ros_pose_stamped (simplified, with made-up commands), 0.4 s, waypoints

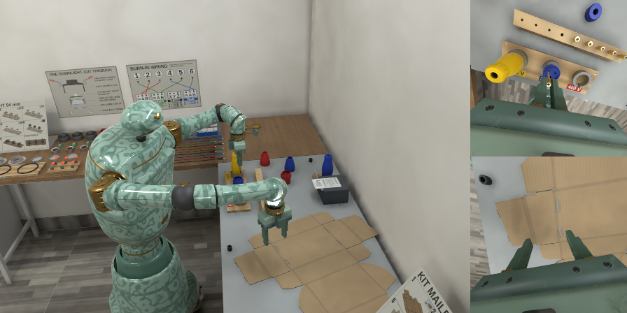R 682 -117 110, 0 0 -100, 68 73 0, 66. L 416 292 151, 0 0 -100, 45 -89 -1, 9. Base. Camera 941 -1133 1045, -31 81 -49, 94 32 -6
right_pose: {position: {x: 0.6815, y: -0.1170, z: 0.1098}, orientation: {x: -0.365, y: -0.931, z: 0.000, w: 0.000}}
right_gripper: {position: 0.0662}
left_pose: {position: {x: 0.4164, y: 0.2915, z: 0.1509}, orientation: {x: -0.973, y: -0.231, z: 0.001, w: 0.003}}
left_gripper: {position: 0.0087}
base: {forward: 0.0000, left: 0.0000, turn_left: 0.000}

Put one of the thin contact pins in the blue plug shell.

right_pose: {position: {x: 0.6818, y: -0.1168, z: 0.1097}, orientation: {x: -0.365, y: -0.931, z: -0.002, w: 0.001}}
left_pose: {position: {x: 0.4114, y: 0.2874, z: 0.1365}, orientation: {x: -0.971, y: -0.238, z: 0.005, w: 0.000}}
left_gripper: {position: 0.0000}
base: {forward: -0.0003, left: -0.0004, turn_left: 0.001}
